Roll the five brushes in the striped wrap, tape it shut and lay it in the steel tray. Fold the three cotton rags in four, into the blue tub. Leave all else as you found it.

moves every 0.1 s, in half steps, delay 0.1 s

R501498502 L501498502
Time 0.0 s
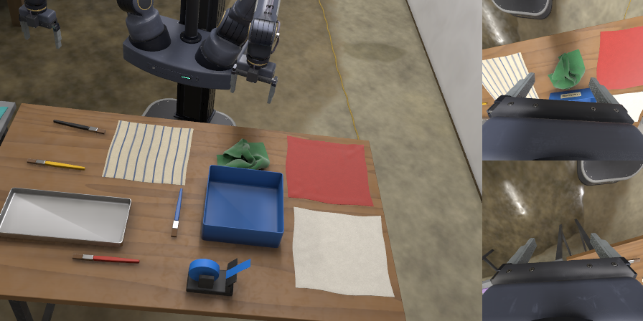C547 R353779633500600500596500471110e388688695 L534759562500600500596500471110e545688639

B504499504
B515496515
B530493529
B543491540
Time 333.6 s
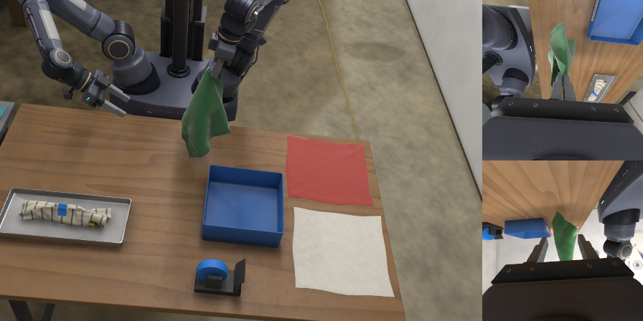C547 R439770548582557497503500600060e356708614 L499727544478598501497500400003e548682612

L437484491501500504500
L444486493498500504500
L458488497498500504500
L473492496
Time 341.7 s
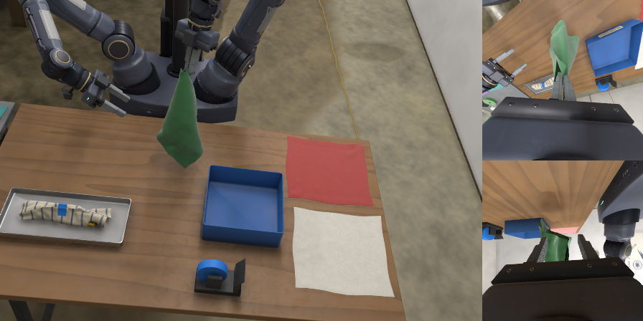C547 R438770548582557497503500600060e356708614 L485722538487597478587500450003e544681608

L503496500500474500500
L501498502500474500500
L501498502500474500500
L504498502500474500500
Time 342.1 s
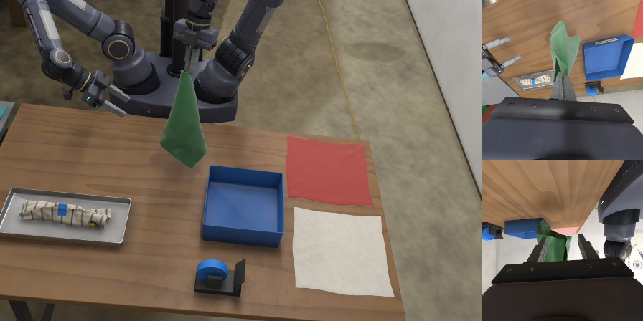C547 R438770548582557497503500600060e356708614 L485722538492597476595500468003e543681608

L504498502500476500500
L501498502500484500500
hold
hold
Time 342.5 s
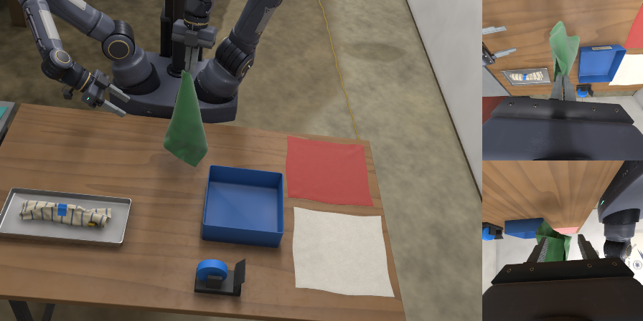C547 R438770548582557497503500600060e356708614 L485722538495597475598500480003e542681607

hold
hold
L503500503
hold
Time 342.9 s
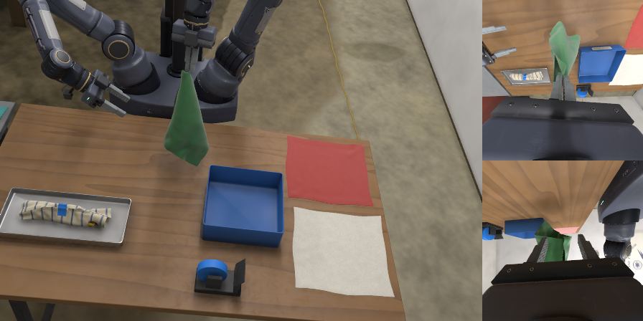C547 R438770548582557497503500600060e356708614 L485722538495597475598500480003e542681607

L504498505
L503498503
hold
hold
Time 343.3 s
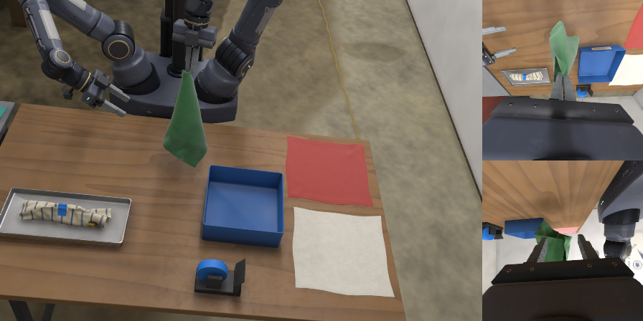C547 R438770548582557497503500600060e356708614 L486722538495597475598500480003e543681607

hold
hold
hold
hold
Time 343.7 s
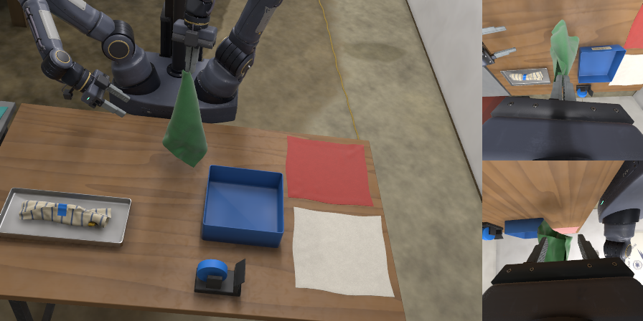C547 R438770548582557497503500600060e356708614 L486722538495597475598500480003e543681607

hold
hold
hold
hold
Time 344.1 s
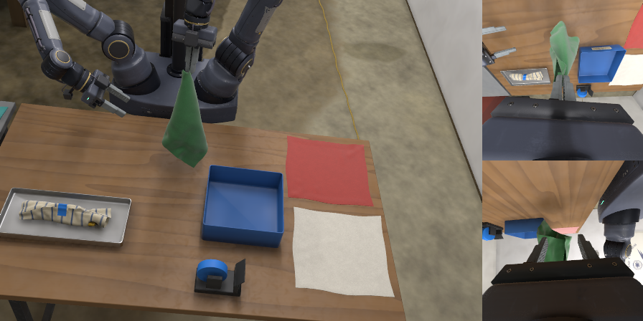C547 R438770548582557497503500600060e356708614 L486722538495597475598500480003e543681607

hold
hold
hold
hold
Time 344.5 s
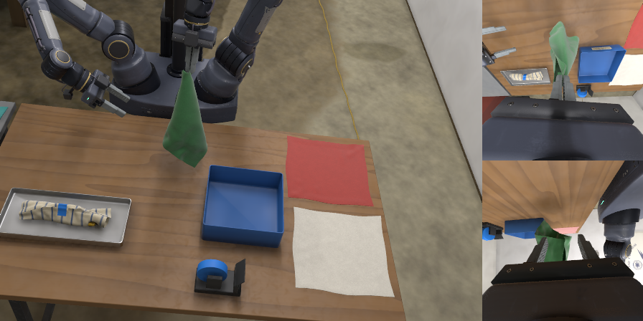C547 R438770548582557497503500600060e356708614 L486722538495597475598500480003e543681607

hold
hold
hold
hold
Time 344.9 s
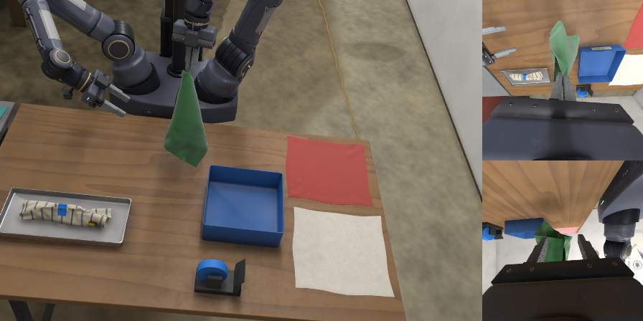C547 R438770548582557497503500600060e356708614 L486722538495597475598500480003e543681607

hold
hold
hold
hold
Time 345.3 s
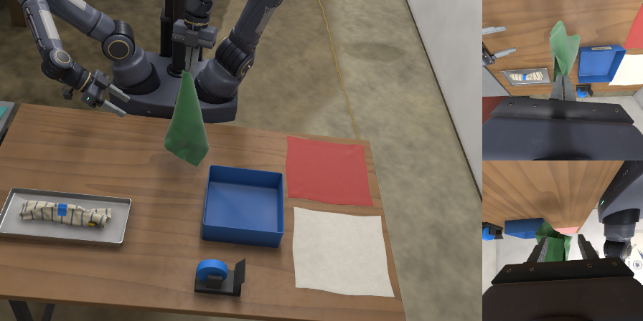C547 R438770548582557497503500600060e356708614 L486722538495597475598500480003e543681607

hold
hold
hold
hold
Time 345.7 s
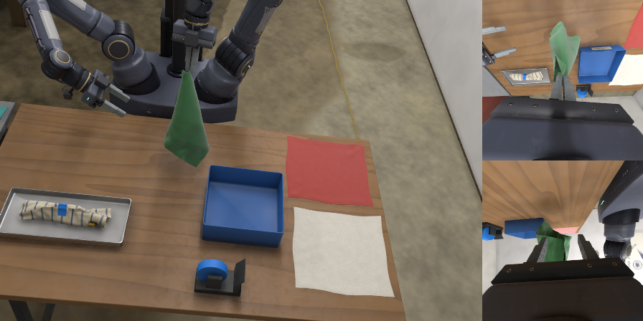C547 R438770548582557497503500600060e356708614 L486722538495597475598500480003e543681607

hold
hold
hold
hold
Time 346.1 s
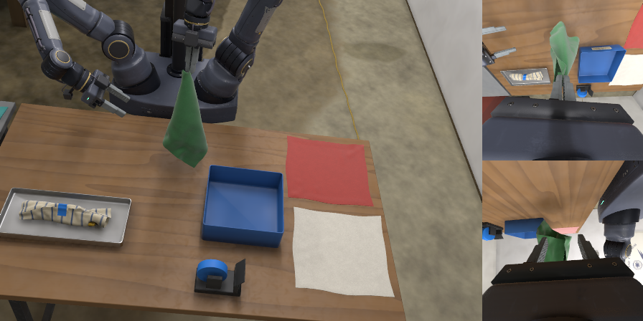C547 R438770548582557497503500600060e356708614 L486722538495597475598500480003e543681607

hold
hold
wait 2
R508496501502490493496
R517496499503480485492
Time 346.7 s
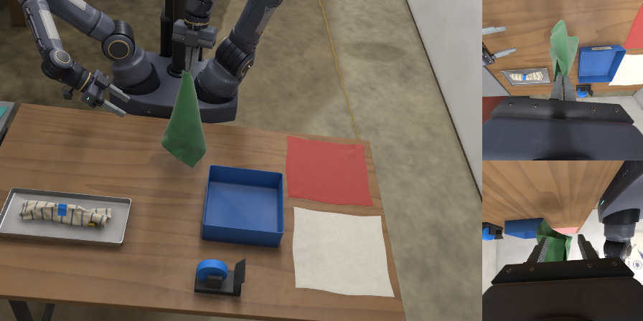C547 R439770548583555500500499600060e355710612 L486722538495597475598500480003e543681607

R528496492503478482500
R536496490503478482500
R545496488503478482496
R552498487503478482492
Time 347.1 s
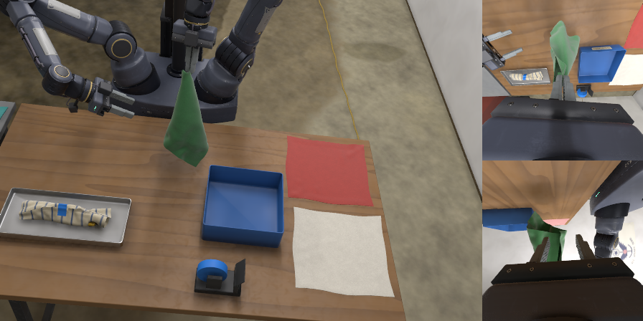C547 R447769546589543516483498599048e350722597 L486722538495597475598500480003e543681607

R555498487503478482500
R553498489504478483496
R553498492503478482500
R548500498501480483500
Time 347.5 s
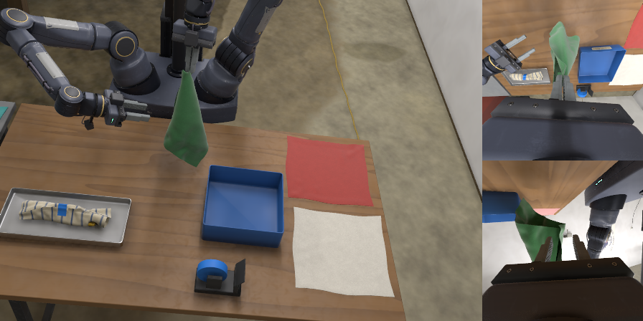C547 R459769543590528534464499593040e353735580 L486722538495597475598500480003e543681607

R546504505502486490500
R547508512
R547510518
R546512524498502501496
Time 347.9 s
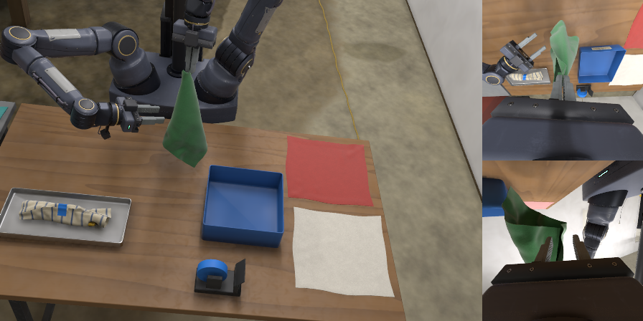C547 R468771545589526539460500592040e357740571 L486722538495597475598500480003e543681607

R537510521
R524506516
R511504509
R504500505
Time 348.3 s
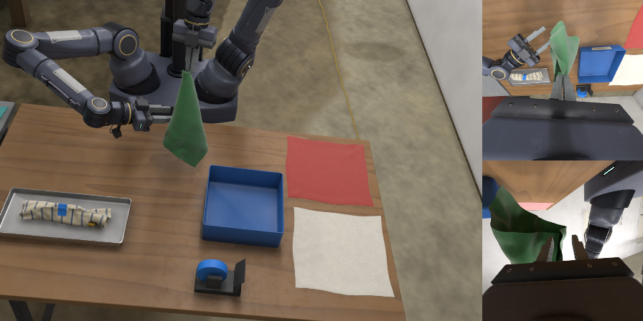C547 R474773548589526538461500592036e359740569 L486722538495597475598500480003e543681607

hold
hold
hold
hold
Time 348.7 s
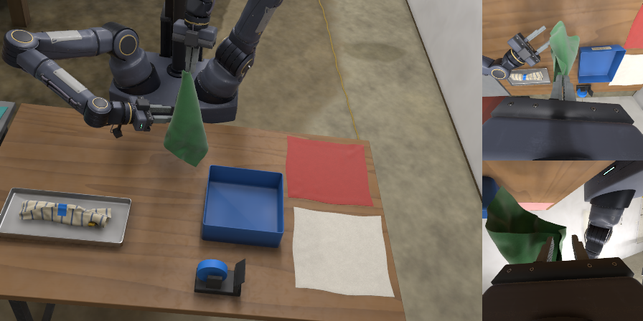C547 R474772548589526538461500592036e359740569 L486722538495597475598500480003e543681607

hold
hold
hold
R507502505499500498497
R512504508499500498496
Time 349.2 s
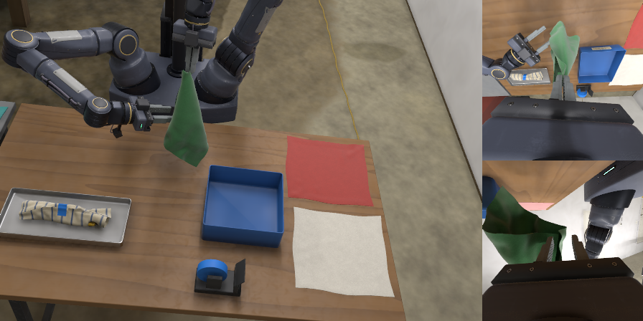C547 R474773548589526538461500592036e359740569 L486722538495597475598500480003e543681607

R515504511
R515504511
R509502508
hold
